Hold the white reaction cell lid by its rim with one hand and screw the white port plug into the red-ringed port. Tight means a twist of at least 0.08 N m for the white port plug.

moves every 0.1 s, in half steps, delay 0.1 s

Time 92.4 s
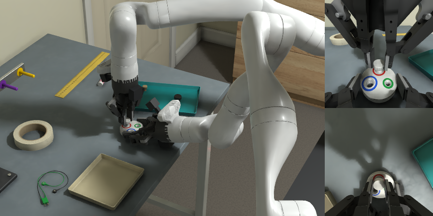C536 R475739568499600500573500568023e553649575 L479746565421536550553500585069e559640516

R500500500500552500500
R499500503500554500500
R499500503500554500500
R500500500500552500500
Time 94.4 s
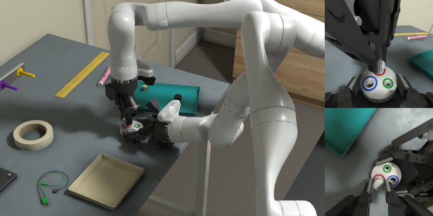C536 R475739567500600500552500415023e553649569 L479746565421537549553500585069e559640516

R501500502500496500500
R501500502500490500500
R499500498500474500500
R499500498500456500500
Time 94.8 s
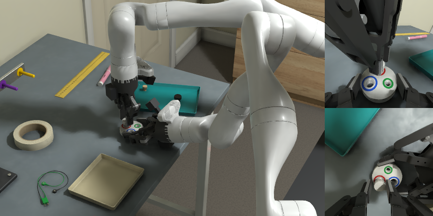C536 R475739568500600500558500418031e553649569 L479746565421537549553500585069e559640516

R499500498500448500500
R500500500500446500500
R499500498500446500500
R500500500500448500500
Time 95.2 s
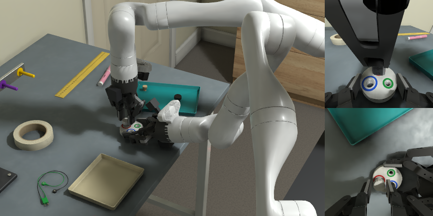C536 R475739568500600500582500443031e553649570 L479746565421537549553500585069e559640516

R500500500500448500500
R500500500500448500500e501500513
R500500500500448500500e501500513
R501502502500448500500e501500511
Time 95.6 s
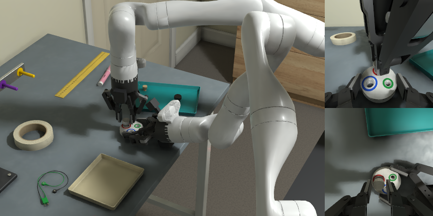C536 R475739568500600500599500485031e553649572 L479746565421537549553500585069e559640516

R500502500500448500500
R500500500500448500500
R500500500500448500500
R500500500500448500500
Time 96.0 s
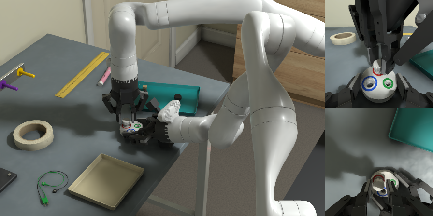C536 R475739568500600500598500520031e553649574 L479746565421537549553500585069e559640516

R499500498500448500500
R500500500500448500500
R500500500500448500500
R500500500500448500500
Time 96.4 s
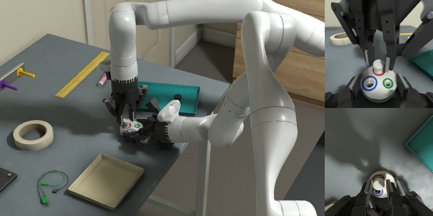C536 R475739568500600500582500558031e553650575 L479746565421537549553500585069e559640516

R500500500500446500500
R498500501498446501500
R500502500498448501500
R500502500500448500500
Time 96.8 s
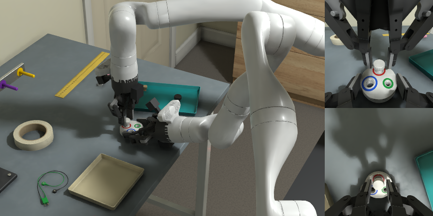C536 R475739568500600500547500588031e553650577 L479746565421537549553500585069e559640516

R500498500500448500500
R498498501500448500500
R500500500500448500500
R500502500500448500500
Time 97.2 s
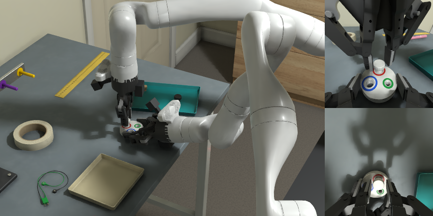C536 R475739568500600500514500599031e553651577 L479746565421537549553500585069e559640516

R501500502501448502500
R500500500500448500500
R499498498500448500500
R499500498500448500500
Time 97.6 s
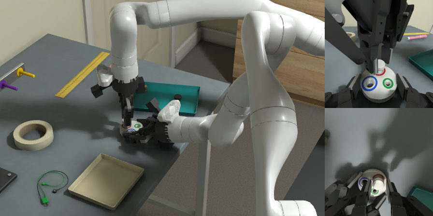C536 R475739568500600500473500596031e553651578 L479746565421537549553500585069e559640516

R500500500500446500500e500508513
R500500500500446500500
R501500502500448500500
R500502500499448498500
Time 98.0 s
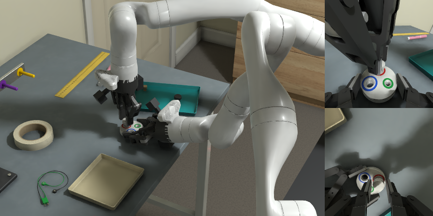C536 R475739567499600500433500574031e553652581 L479746565421537549553500585069e559640516

R501502502499448498500
R502502499500448500500
R500498500500448500500
R498498501500448500500
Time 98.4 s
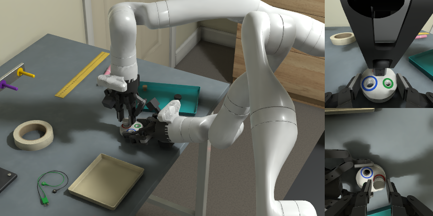C536 R475739568500600500411500546031e552653581 L479746565421537549553500585069e559640516

R499502498500448500500
R500502500500448500500
R501500502500448500500
R500498500500448500500
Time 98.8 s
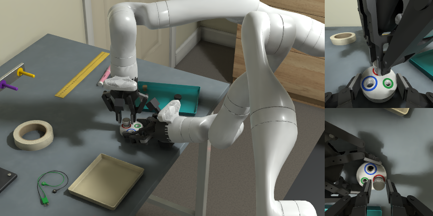C536 R475739568500600500400500502031e552654582 L479746565421537549553500585069e559640516

R499500498500448500500
R500500500500452500500
R500502500499470498500
R500500500
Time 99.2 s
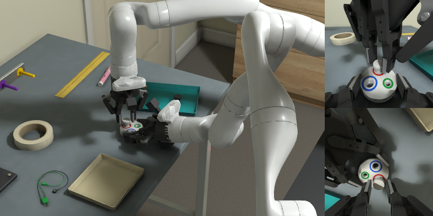C536 R475739568500600500406500466031e552655583 L479746565421537549553500585069e559640516

hold
R500500500
R500500500500500500487
hold
R500500500500502500500
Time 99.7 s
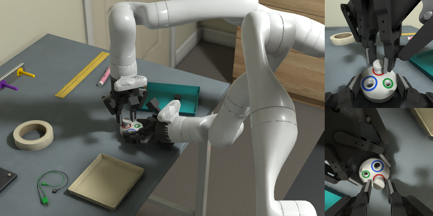C536 R475739568501600500407500464031e552655583 L479746565421537549553500585069e559640516

R500500500500504500500
R500500500500510500500
R500500500500528500500
R500500500500544500492
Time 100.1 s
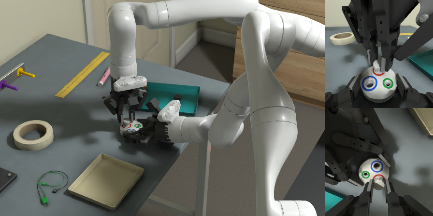C536 R475739568501600499404500470023e552655582 L479746565421537549553500585069e559640516

R500500500500552500500
R500500500500554500500
R500500500500552500500
R500500500501552502500
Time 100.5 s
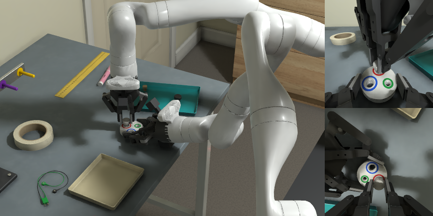C536 R475739568501600499400501510023e552654582 L479746565421537549553500585069e559640516

R500500500501552502500
R500500500500552500500
R500500500500552500500
R500500500500552500500e500500500
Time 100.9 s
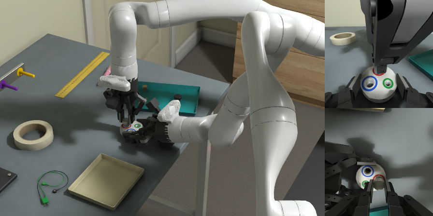C536 R475739568500600499410500544023e552653581 L479746565421537549553500585069e559640516

R500500500500554500500
R500500500500554500500
R500500500500552500500
R500500500500552500500
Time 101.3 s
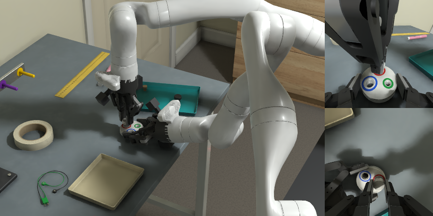C536 R475739568500600499439501579023e553652580 L479746565421537549553500585069e559640516

R500500500502552499500
R500500500500552500500
R500500500500552500500
R498500501500552500500
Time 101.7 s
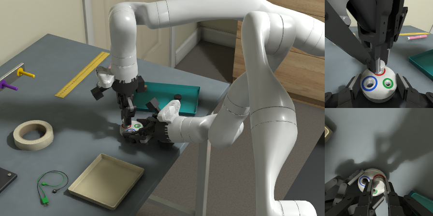C536 R475739568500600499475501597023e553651579 L479746565421537549553500585069e559640516

R498500501500552500500
R500500500500554500500
R500500500500554500500
R500500500500552500500
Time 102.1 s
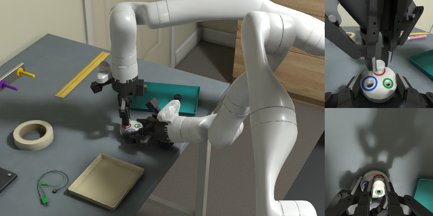C536 R475739568499600499516501599023e553650577 L479746565421537549553500585069e559640516

R500500500502552499500
R500500500500552500500
R500500500500552500500
R501500502500552500500e499500498
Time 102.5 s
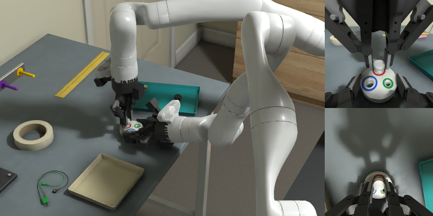C536 R475739568499600500554501584023e553649576 L479746565421536549553500585069e559640516

R500500500500552500500e499502498
R500500500500554500500e500500496
R500500500502554499500e499500494
R500500500502552499500e498500492
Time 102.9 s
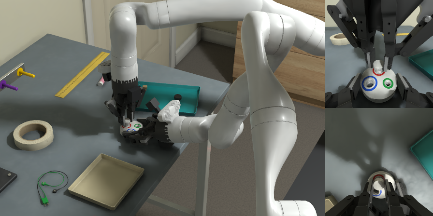C536 R475739568499600500580501560023e553649575 L479746565421536550553500585069e559640516

R500500500500552500500
R501500502500552500500
R501500502500552500500
R501500502500552500500
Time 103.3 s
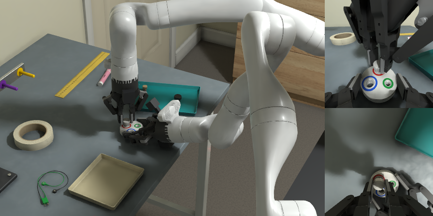C536 R475739567499600500597501523023e553649574 L479746565421536550553500585069e559640516

R498500501500552500500
R498500501500552500500
R500500500500552500500
R500500500500554500500
